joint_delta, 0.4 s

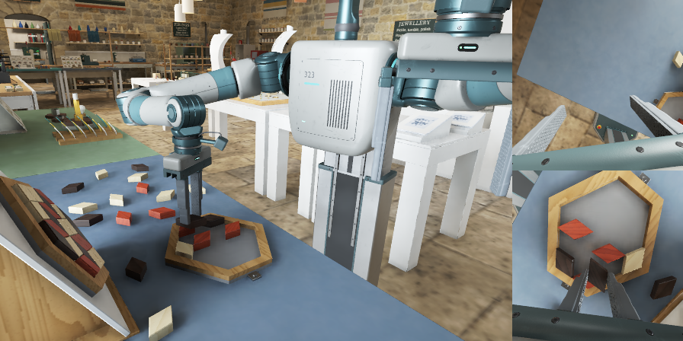R joints 73 38 -80 124 -102 97 -23, 486 -147 70, 0 -1 -100, 96 28 0, 38. L joints 107 64 -83 112 -74 108 -105, 507 381 315, 0 0 -100, 40 -92 0, 128. Torso joints 730. Base. Camera 956 476 458, -71 -62 -33, -66 75 2

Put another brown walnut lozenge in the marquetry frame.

R496487496497491496491497 L500501500500500500500500
